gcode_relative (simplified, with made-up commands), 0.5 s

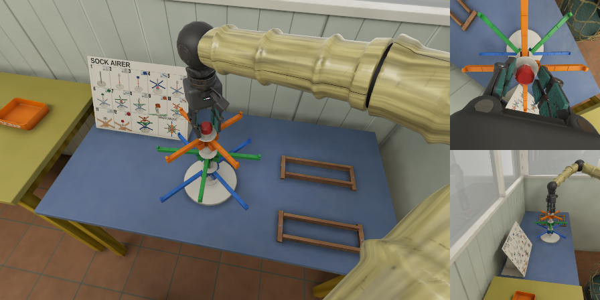R 694 -143 1061, 0 0 -100, -60 80 0, 44. Camera 273 -302 1552, 58 14 -80, 25 -97 1

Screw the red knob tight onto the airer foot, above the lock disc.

G91 G1 X-0.3 Y-0.5 Z0.3 A0.0 B0.0 C-0.5 S0.0
